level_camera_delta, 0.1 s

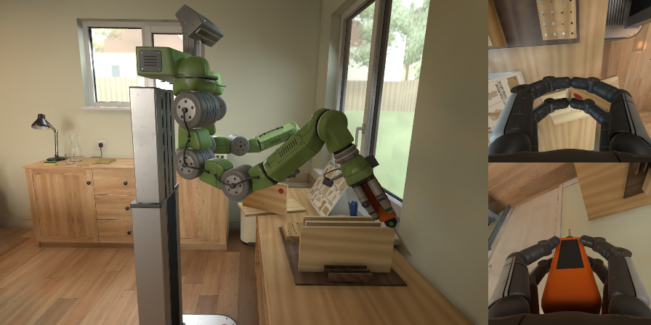R 350 256 673, 54 82 -20, 35 0 94, 28, tips 18 -21 144, 18 23 145, -18 27 146, -18 -24 145. L 239 380 1440, -3 100 -7, -100 -2 8, 0, tips 19 8 130, 18 -5 130, -18 -8 131, -18 8 132. Base. Camera 1362, 0 20 98, 100 -1 0

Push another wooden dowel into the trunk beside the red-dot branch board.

R500499500500500500485t499535481i505451467m505448469r505549471 L499501504500494501500t500499499i500502498m500505497r500495497 B500500500
